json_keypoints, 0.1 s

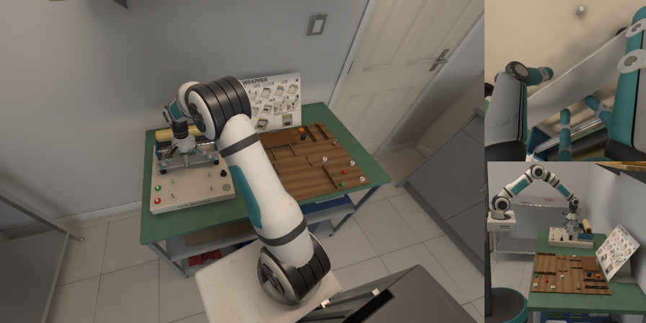R 657 103 110, 0 3 -100, 97 -25 -1, 66, tips 0 -41 147, 111 -36 131, 24 33 146, -24 33 146, -112 -36 130. Base. Camera 12 153 818, 57 -29 -77, -45 -89 0
{"arm": {"points": [657.4, 100.0, 229.6, 615.4, 114.0, 110.0, 699.2, 92.8, 109.4], "thumb": [0.0, -41.4, 146.6], "index": [110.6, -35.8, 131.3], "middle": [24.4, 33.5, 146.0], "ring": [-24.0, 33.0, 146.1], "little": [-111.9, -36.3, 130.1]}, "base": [0.0, 0.0, 0.000]}

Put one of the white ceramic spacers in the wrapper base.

{"arm": {"points": [657.1, 98.3, 236.5, 615.2, 112.3, 116.9, 698.8, 91.2, 116.2], "thumb": [0.0, -41.3, 145.9], "index": [113.5, -36.8, 128.3], "middle": [25.1, 34.2, 145.9], "ring": [-24.3, 33.4, 146.2], "little": [-113.3, -36.8, 129.1]}}
